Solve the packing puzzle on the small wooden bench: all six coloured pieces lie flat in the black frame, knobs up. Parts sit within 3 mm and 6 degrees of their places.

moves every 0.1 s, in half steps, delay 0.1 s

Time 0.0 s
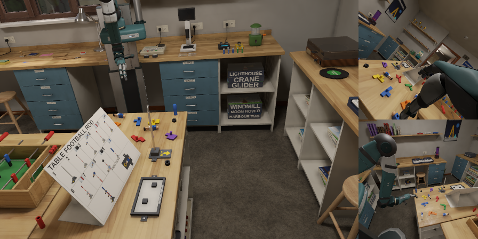C531 R399647634511588453513452413096t515488623i521606624m504606625e391531653

hold
Rm500498500
Ri498500500m500481499
Ri496500500m500456485
Ri495500500m501445462
Rm502459456
Ri498500500m502482469
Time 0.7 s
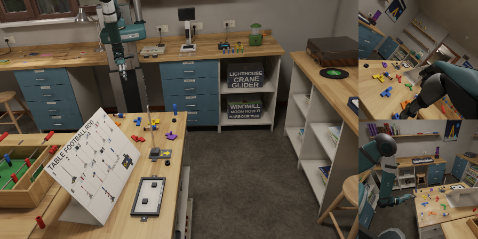C531 R399647634511588453513452413076t515488623i517605624m505553599e391531653

Rm501496487
Rm500499494
Rm500500495
B500500503
B500500512
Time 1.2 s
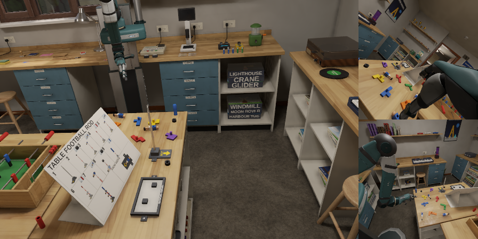C531 R399647634511588453513452413072t515488623i516605624m506544575e391531653

B500500525
B500500537
R501500501 B501500548
B501500558
B501500567
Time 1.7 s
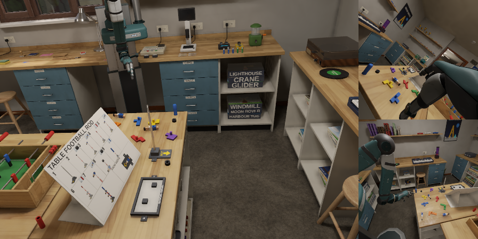C531 R412647638517588455523452415072t515488623i516605624m506544574e400531655

R503500500 B500500573
B500500577
B501500579
R500500500500500500500 B501500580
R500500500 B501500578
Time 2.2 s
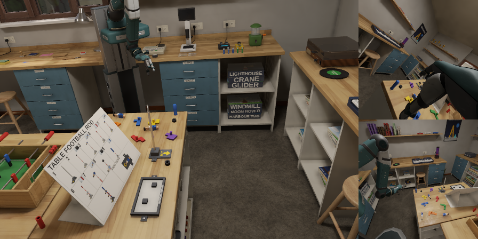C531 R440647652529588462545452425072t515488623i516605624m506544574e423531665

B500500575
B500500570
B500500562
R499500499 B501500553
B501500542
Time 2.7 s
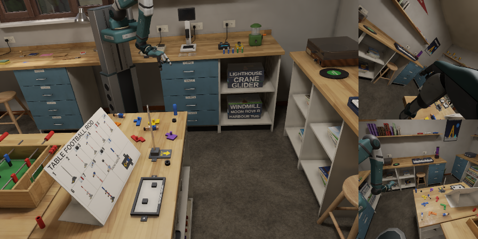C531 R461647671537588470563452439072t515488623i516605624m506544574e442531681

B500500530
B500500518
B501500508
R499500499 B507500507
R500500497 B515500515
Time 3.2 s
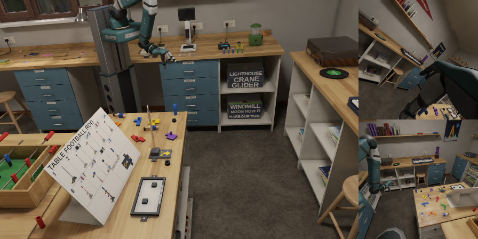C531 R467647678540588473568452444072t515488623i516605624m506544574e448531687

B525501526
B535501537
B544502545
R503502500 B551502553
B557503560
